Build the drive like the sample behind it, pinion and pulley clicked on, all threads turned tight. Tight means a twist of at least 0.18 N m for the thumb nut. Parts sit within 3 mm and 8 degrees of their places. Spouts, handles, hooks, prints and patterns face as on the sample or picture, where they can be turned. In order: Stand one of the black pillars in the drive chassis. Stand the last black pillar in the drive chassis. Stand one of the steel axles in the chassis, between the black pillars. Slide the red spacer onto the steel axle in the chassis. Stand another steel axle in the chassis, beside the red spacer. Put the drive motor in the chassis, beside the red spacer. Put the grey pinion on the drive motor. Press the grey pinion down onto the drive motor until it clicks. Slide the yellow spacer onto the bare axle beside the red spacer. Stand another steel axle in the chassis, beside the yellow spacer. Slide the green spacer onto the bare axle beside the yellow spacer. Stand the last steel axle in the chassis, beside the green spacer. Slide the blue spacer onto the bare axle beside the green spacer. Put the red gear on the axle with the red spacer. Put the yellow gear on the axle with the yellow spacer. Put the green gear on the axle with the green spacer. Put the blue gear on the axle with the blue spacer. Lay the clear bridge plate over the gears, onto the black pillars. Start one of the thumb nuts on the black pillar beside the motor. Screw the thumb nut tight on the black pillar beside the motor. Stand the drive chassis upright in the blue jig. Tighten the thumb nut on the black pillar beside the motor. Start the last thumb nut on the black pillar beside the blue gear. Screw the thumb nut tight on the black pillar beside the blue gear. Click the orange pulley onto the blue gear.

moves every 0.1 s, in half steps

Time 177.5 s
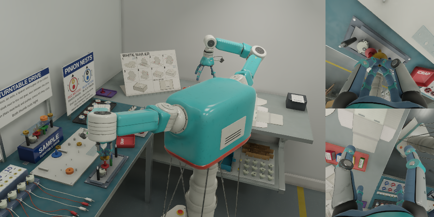C528 R571671689500600500429500430126t500427623i572500623m500572623r428500623e642634686 L441710536500600501412499547003t500508623i508500622m500491623r491500623e454633468

L503528501
L502522499
L502514499t500489494i490500495m501514492r512500494
Lt500496498i497500498m500505497r504500498
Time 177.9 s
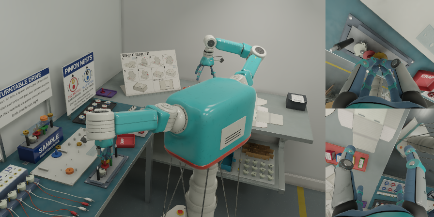C528 R571671689500600500429500430126t500427623i572500623m500572623r428500623e642634686 L441715536500600501412499547003t500508623i508500623m500491623r491500623e452633470

L500500500t500501500i501500500m500499500r499500500
Lt500502500i502500500m500498500r498500500
Lt500503500i503500500m500497500r497500500
Lt500504500i504500500m500496500r496500500
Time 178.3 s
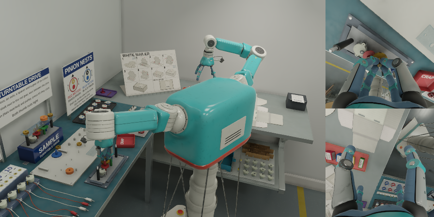C528 R571671689500600500429500430126t500427623i572500623m500572623r428500623e642634686 L441715536500600501412499547009t500510623i511500623m500488623r488500623e452633470

Lt500506500i506500500m500495500r495500500
hold
hold
hold
hold
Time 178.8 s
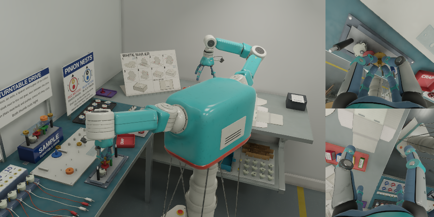C528 R571671689500600500429500430126t500427623i572500623m500572623r428500623e642634686 L441715536500600501412499547019t500516623i516500623m500484623r484500623e452633470

hold
L500484500
L499470503
L495452513
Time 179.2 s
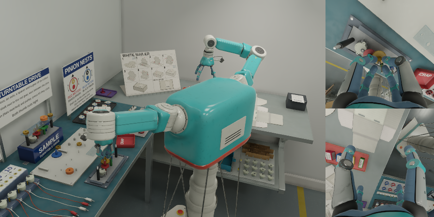C528 R571671689500600500429500430126t500427623i572500623m500572623r428500623e642634686 L441711537500600501412499547019t500516623i516500623m500484623r484500623e453633469

L486446532500498500500
L473466563
L461492585500496500500e438476589
L457508596
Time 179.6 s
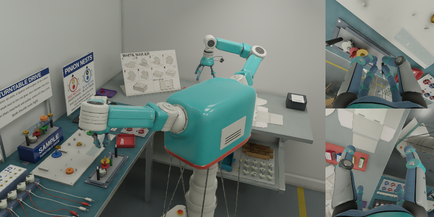C528 R571671689500600500429500430126t500427623i572500623m500572623r428500623e642634686 L434706551500600501411499545019t500516623i516500623m500484623r484500623e445630479

L455512597498496501500
L458516594500494500500
L458516597501494502500
L457516596501496502500
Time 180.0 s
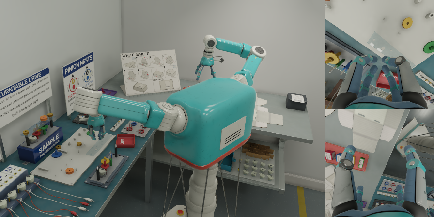C528 R571671689500600500429500430126t500427623i572500623m500572623r428500623e642634686 L425710572500600500409500542019t500516623i516500623m500484623r484500623e435628503

L458514597500496500500e477510604
L458514594500494500500e484514603
L458514594e490518599
L457514593501496502500
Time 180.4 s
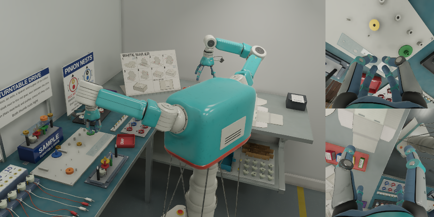C528 R571671689500600500429500430126t500427623i572500623m500572623r428500623e642634686 L417713593501600500408501539019t500516623i516500623m500484623r484500623e431631525

L459512589501496502500
L466514574
L475512559501498502500
L483510536
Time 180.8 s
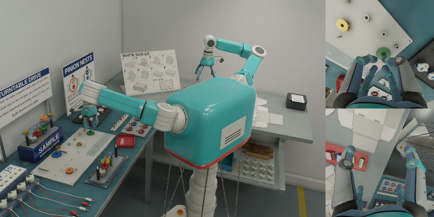C528 R571671689500600500429500430126t500427623i572500623m500572623r428500623e642634686 L410717608501600500407501537019t500516623i516500623m500484623r484500623e431638542

L491508516
L496504505
L499500503
hold
